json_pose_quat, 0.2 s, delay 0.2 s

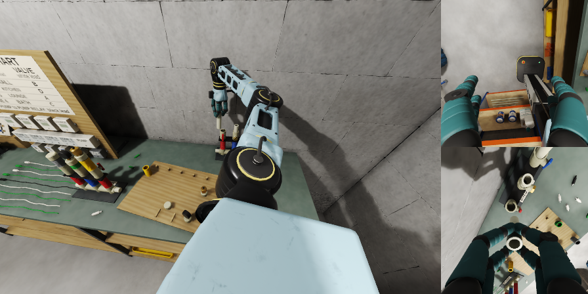R 261 -732 320, 2 3 -100, -64 77 1, 0, tips 19 -5 130, 19 6 131, -19 6 131, -19 -5 131. L 292 258 446, 0 0 -100, 0 -100 0, 112, tips 19 66 131, 19 -66 131, -19 -66 131, -19 66 131. Base. Head -74 43. Camera 74 -82 713, 20 -71 -68, -96 -27 0
{"right": {"position": [0.261, -0.732, 0.320], "rotation": [0.012, -0.340, 0.940, 0.010], "gripper": 0.000, "thumb": [0.019, -0.005, 0.130], "index": [0.019, 0.006, 0.131], "middle": [-0.019, 0.006, 0.131], "ring": [-0.019, -0.005, 0.131]}, "left": {"position": [0.292, 0.258, 0.446], "rotation": [0.000, -1.000, -0.001, 0.001], "gripper": 0.112, "thumb": [0.019, 0.066, 0.131], "index": [0.019, -0.066, 0.131], "middle": [-0.019, -0.066, 0.131], "ring": [-0.019, 0.066, 0.131]}, "base": [0.000, 0.000, 0.000], "head": [-1.300, 0.747]}

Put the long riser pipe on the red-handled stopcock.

{"right": {"position": [0.254, -0.749, 0.318], "rotation": [0.009, -0.343, 0.939, 0.007], "thumb": [0.019, 0.005, 0.126], "index": [0.019, -0.010, 0.123], "middle": [-0.019, -0.011, 0.122], "ring": [-0.019, 0.012, 0.122]}, "head": [-1.297, 0.747]}
